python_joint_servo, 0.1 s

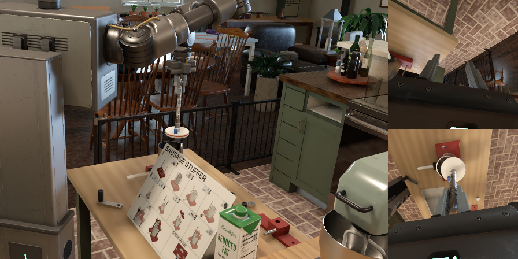R joints 120 44 -124 120 -69 12 -64, 456 -321 402, 0 0 -100, 72 -69 0, 15. L joints 44 47 -125 139 48 -70 37, 298 185 175, 43 -25 -87, 50 87 0, 56. Torso joints 925. Base. Camera -1120 -611 852, 92 13 -36, 16 -98 7
right.servo_j([2.097, 0.776, -2.165, 2.101, -1.209, 0.215, -1.121])
right.gripper.move(0.015)
left.servo_j([0.760, 0.821, -2.179, 2.427, 0.842, -1.224, 0.652])
left.gripper.move(0.056)
torso.move(0.925)
base.move(0.000, 0.000, 0.000)

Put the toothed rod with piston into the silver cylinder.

right.servo_j([2.090, 0.765, -2.157, 2.147, -1.199, 0.196, -1.382])
right.gripper.move(0.000)
left.servo_j([0.753, 0.823, -2.172, 2.427, 0.844, -1.223, 0.644])
base.move(0.000, 0.000, 0.001)
